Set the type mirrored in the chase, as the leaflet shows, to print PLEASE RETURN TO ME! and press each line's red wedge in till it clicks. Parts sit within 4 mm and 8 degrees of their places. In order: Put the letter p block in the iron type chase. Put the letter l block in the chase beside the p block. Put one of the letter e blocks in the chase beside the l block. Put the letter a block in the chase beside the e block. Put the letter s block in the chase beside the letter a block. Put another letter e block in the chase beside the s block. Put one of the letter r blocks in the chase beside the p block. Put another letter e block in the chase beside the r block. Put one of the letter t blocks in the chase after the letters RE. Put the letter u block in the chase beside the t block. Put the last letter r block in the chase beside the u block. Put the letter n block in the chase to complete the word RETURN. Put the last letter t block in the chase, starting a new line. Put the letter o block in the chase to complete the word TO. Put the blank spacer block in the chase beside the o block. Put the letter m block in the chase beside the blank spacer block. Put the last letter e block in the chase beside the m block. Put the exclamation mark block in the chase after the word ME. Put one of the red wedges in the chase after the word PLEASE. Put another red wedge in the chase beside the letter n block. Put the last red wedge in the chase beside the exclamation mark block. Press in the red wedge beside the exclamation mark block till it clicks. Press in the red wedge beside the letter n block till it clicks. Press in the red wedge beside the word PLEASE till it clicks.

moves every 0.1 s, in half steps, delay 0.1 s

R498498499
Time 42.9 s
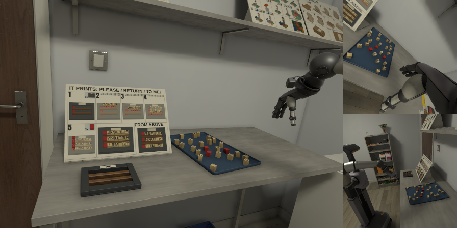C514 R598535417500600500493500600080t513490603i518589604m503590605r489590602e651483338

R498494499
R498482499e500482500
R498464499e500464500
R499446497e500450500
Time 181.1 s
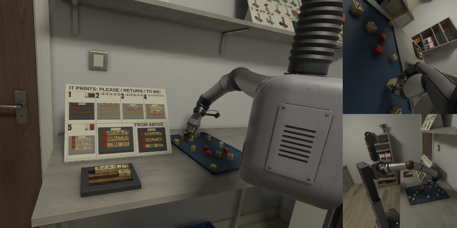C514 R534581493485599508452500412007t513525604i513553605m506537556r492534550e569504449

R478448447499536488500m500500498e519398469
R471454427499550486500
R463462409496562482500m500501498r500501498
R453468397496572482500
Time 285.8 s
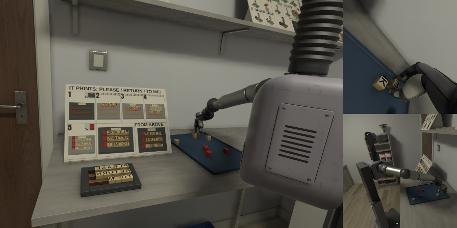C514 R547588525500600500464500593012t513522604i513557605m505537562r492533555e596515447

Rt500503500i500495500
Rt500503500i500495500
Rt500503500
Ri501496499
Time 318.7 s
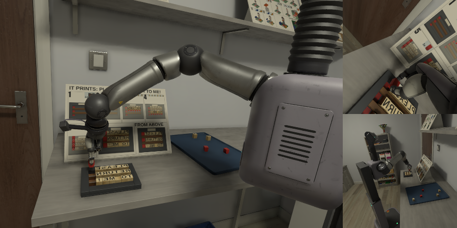C514 R444581404506599484462517591007t513525604i513553606m506538553r492536547e514496407

R501512498500502491500
R501518498
R501520498
R503516499
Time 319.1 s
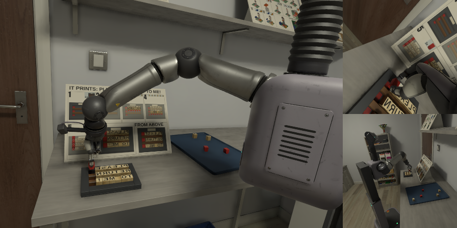C514 R444584404510598484464519591007t513525604i513553606m506538553r492536547e513499407

R502512501
R500508500504502502500
R500508500507500504500
R502510496515500506500
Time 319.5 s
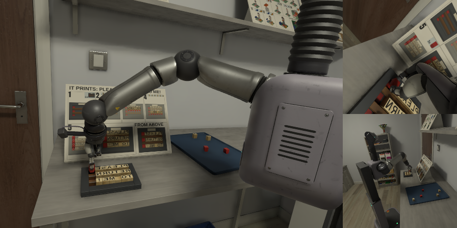C514 R444586404509599486464516592007t513525604i513553605m506538553r492536547e512500406

R504512493522500510500
R505510491522500510500
R504508493519500508500
hold
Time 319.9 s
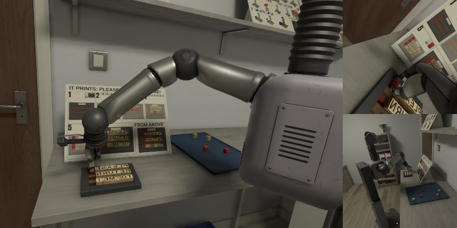C514 R444588404504600498463504593007t513525605i513552605m506538553r492536547e511499401

hold
hold
R501500498
hold
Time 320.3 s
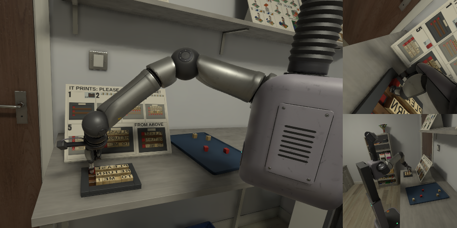C514 R444588404503600499463502593007t513525605i513552605m506538553r492536547e511499400

Rt500509497i501492497
Rt500503499i500497499
Rt500499500i500501500
Rt500498500i500502500
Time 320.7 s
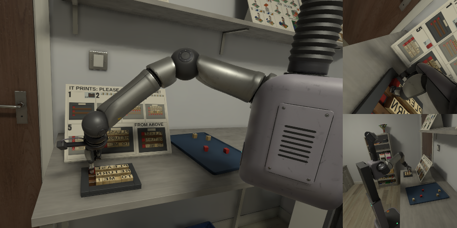C514 R445588404504600499463502593009t513523605i513553605m506538553r492536547e510499400

Rt500497500i500504500
Rt500496500i500505500
Rt500496500i500506500m500500502r500499504
Rt500498500i499506500m500500505r500498505
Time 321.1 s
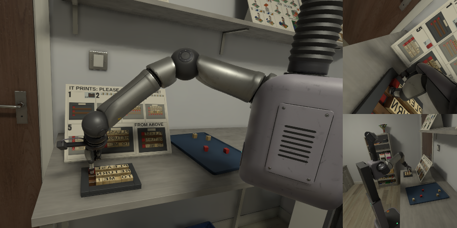C514 R445588404504600499463502593014t513520605i513557605m506538553r492535547e510499400

Ri499505500r500498506
Ri500504500m499500505r500499505
Rm499500504
Rm500499504
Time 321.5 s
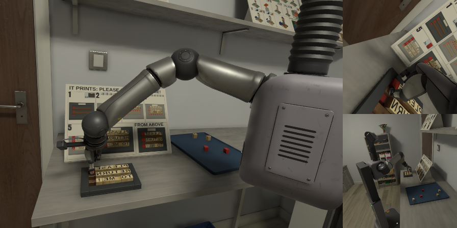C514 R445588404504600499463502593017t512519605i513561605m505537559r492533554e510499400

R501498498t500501500i500500501m500500502r500500501
R501494498m500500501
R501488498i500499501m500500501
R501478498i500498500
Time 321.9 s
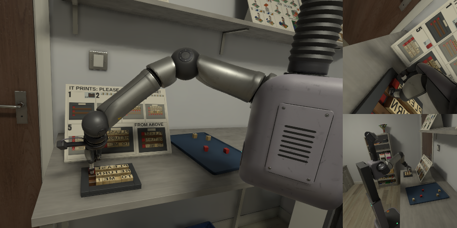C514 R445588404504600499463502593017t513520605i513562606m505537562r492533555e511499400

R506470501
R532462520501502498500i500498499
R564458541502504496500
R595460565502506496500
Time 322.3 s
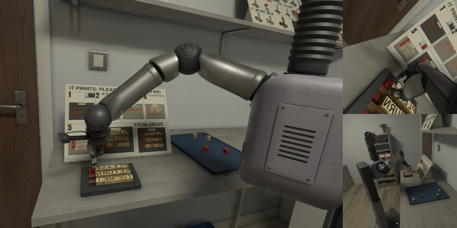C514 R451581408505600500465501594015t513520605i513559605m505537562r492533555e514492404

R615468578502508496500
R625474584503508495500
R629478586503508495500e577436551
R631482586501508494500
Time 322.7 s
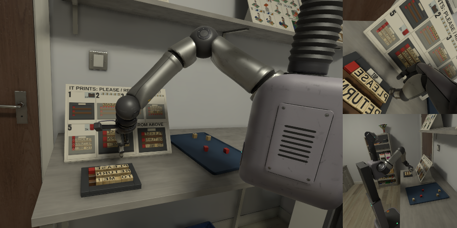C514 R473577423507600501469501595015t513520605i513559605m505537562r492533555e526480414

R632486587501510494500
R632488587501510494500
R631488586503510495500
R631490586504510493500
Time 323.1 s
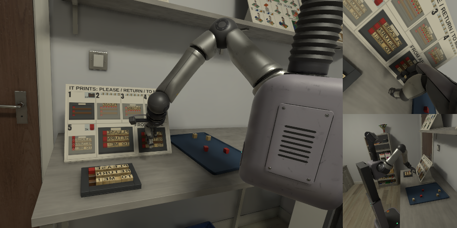C514 R493575437509600501474501597015t513520605i513559605m505537562r492533555e543472423

R629490586504508493500
R629492586502508492500
R629494586501508494500
R631498586501510494500
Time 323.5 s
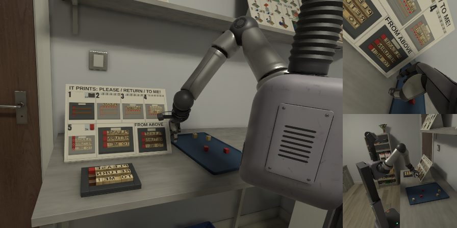C514 R520573455513599502479501598015t513520605i513559605m505537562r492533555e560468428

R627500585503510495500
R618502580503508495500
R609504572503508495500e548494499
R590510560503506495500e513492493
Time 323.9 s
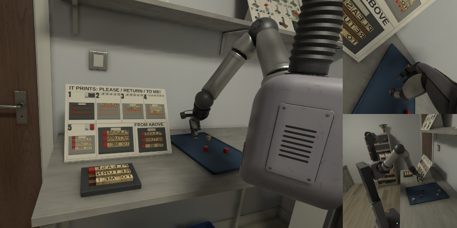C514 R538574468515599502484501599015t513520605i513559605m505537562r492533555e574467430

R570514547502506496500e486494492
R543512530e481498497
R520506513501502498500e488502501
hold
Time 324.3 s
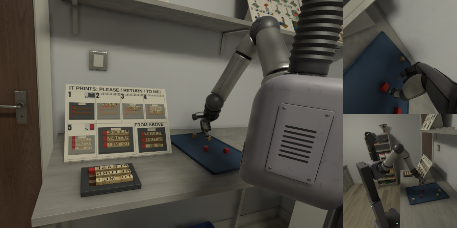C514 R548576475517599502486500599015t513520605i513559605m505537562r492533555e573467429

hold
hold
R498498499
hold
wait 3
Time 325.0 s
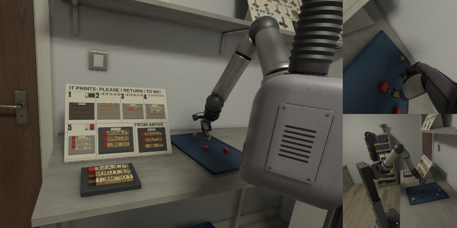C514 R548576475517598502486500599015t513520605i513559605m505537562r492533555e572467429

hold
R497500496
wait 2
R498498499
hold
R500500500t500499500i500501500
R504518497
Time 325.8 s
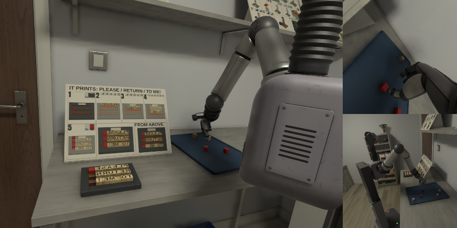C514 R548577475517598502486500599015t513520605i513559605m505537562r492533555e572467429

R506540497500498500500
R508552498t500499500
R509552500
R507540499
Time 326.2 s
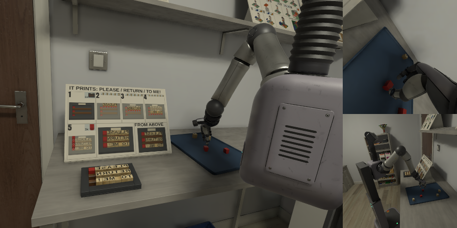C514 R549584475517598502486500599017t512519605i513560605m505537562r492533555e574473435

R503528499
R501516498
R501508498
hold
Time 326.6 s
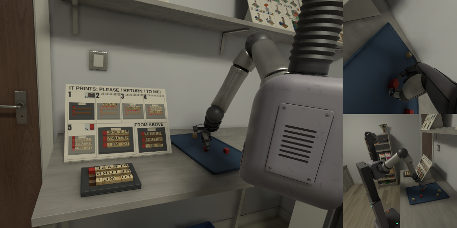C514 R550589475517598502486500599017t512518605i513560605m505537562r492533555e574477438

hold
hold
Rt500505500i500497500
Ri500496500
Rt500505500
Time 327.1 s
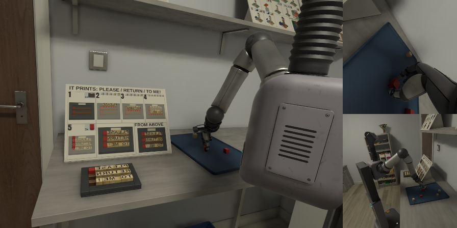C514 R550589475517598502486500599013t512521605i513558605m505537562r492533555e574477438

Rt500505500i500496500
Rt500504500i500496500
Rt500504500i500496500
Rt500501500i500499500
Rt501506498i501495498m500500499r500500499
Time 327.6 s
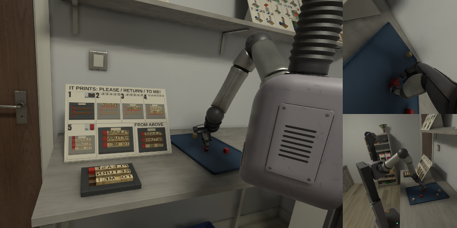C514 R550589475517598502486500599008t512525605i513555606m505537562r492533555e574477438

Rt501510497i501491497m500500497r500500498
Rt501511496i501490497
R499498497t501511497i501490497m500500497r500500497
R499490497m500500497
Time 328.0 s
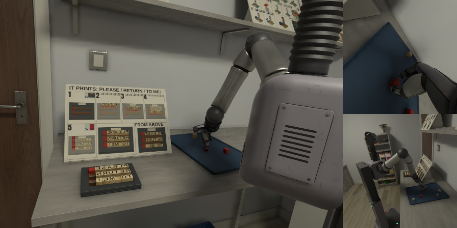C514 R550589475517598502486500599006t513527604i513554605m505537559r492533553e574477438

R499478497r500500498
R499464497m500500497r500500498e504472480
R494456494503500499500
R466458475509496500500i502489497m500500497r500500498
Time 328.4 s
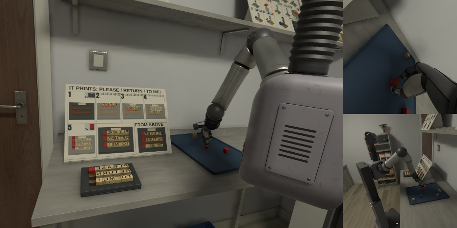C514 R550584475517598503486500599006t513527604i513554605m506537556r492534550e575473435

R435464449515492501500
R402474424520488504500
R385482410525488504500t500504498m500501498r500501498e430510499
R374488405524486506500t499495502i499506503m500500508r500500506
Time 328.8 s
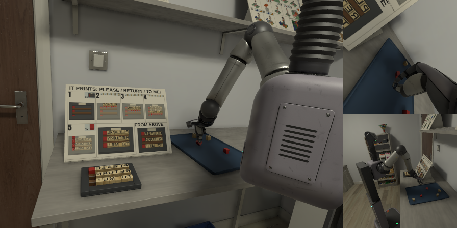C514 R535578464515598515480488597000t514535602i514545602m506537554r492534549e567471432

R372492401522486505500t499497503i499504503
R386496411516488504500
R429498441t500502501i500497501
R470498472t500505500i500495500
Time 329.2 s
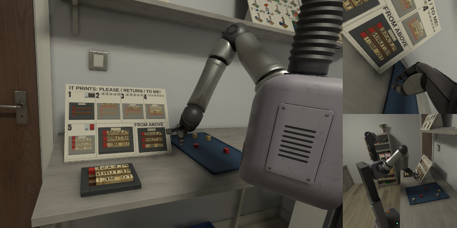C514 R515577450512596527474477594000t513532605i513549606m506537562r492533555e549474429

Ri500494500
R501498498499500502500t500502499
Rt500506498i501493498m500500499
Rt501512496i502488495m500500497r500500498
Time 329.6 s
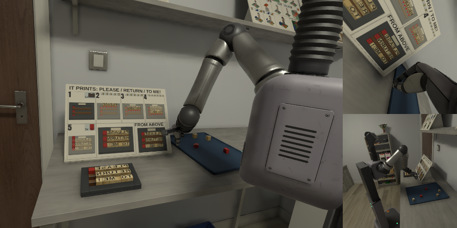C514 R515577449511596526474477594000t513535604i514545606m506537562r492533555e548474429

R503496504504500502500i502488495
R521488529512500511500t501504498i501496498m500500499
R540480560524502522500t501491500i500508500m500500502r500500501
R562478591533502531500t500482500i499516500r500500502
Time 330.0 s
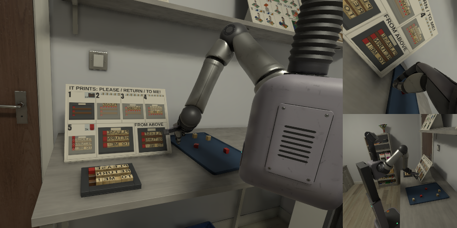C514 R517576454505594532476470592000t512535604i514545605m506537560r492533553e551474430

R575482609539504537500t500483500i499516500m500500502
R588486618539508542500i499511500e569536549
R594490621534512543500
R601492616516518545500
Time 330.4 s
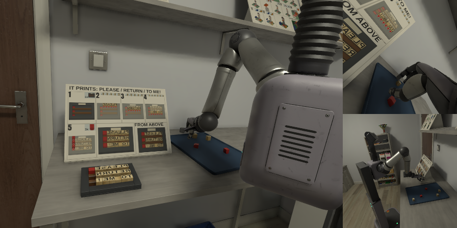C514 R533573478483582554493444583017t512519604i513560605m506537562r492534555e563479438

R601494600493522546500
R580500562466524543500
R554504522446522537500e542454468
R525510488438518530500e497446460
